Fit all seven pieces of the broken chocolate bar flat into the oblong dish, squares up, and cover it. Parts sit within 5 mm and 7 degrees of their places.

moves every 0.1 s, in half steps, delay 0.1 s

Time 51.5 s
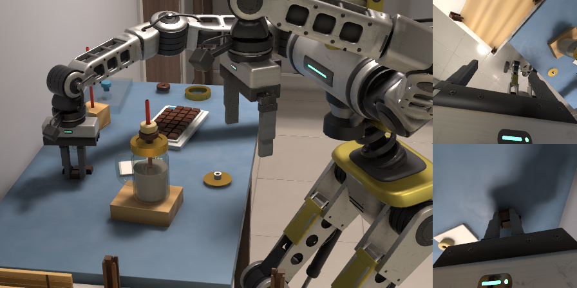C527 R424688585500600500400500504020e473624637 L512617489500600500462500593110e580586487

R504458502500494500500e502470506
R523438512500476500500
R546432525500458500500
R567450537500450500500
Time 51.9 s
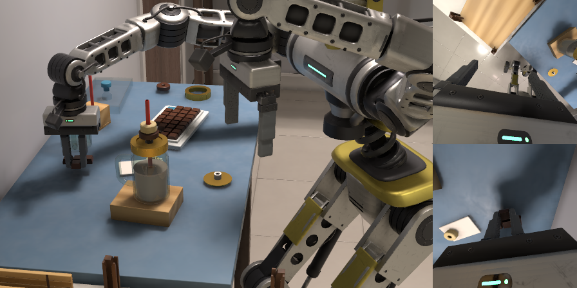C527 R427678586500600500400500491020e473616645 L512617489500600500462500593110e580586487

R582474548500448500500
R588492556500448498500
R587498560502448498500
R577500568502448498500
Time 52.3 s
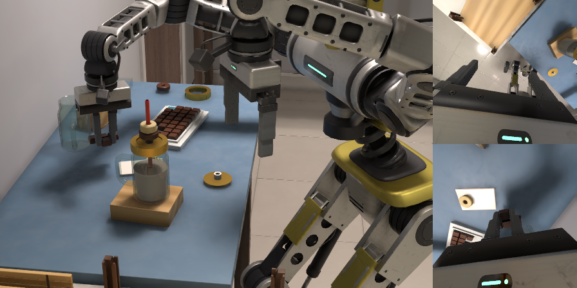C527 R445673597499600499411499454020e476612665 L512617489500600500462500593110e580586487

R568500577500448498500e529500592
R559502588500448498500
R551504592502448500500
R545510595502448500500
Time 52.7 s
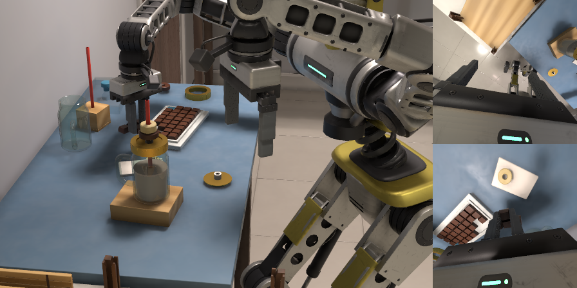C527 R459672615500600499436499423020e483613686 L512617489500600500462500593110e580586487

R539516589502450498500
R527526566502462498500
R515530537500474500500
R507522516500486500500
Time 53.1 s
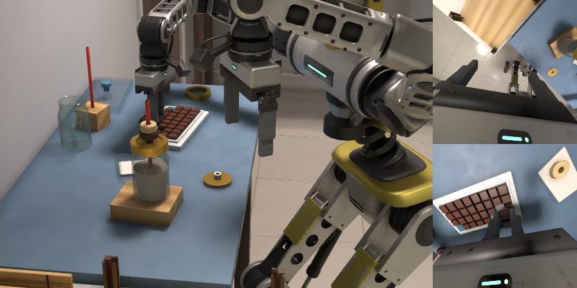C527 R466677631500600500464500407020e492619699 L512617489500600500462500593110e580586487

hold
hold
hold
R498504500
R498508500
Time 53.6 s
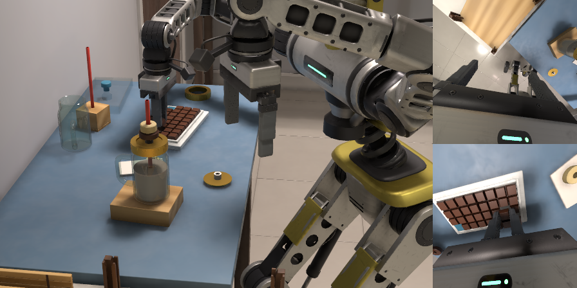C527 R467679632500600500468500405020e492620700 L512617489500600500462500593110e580586487

R498510500
R500510498
R500510498
R500506500
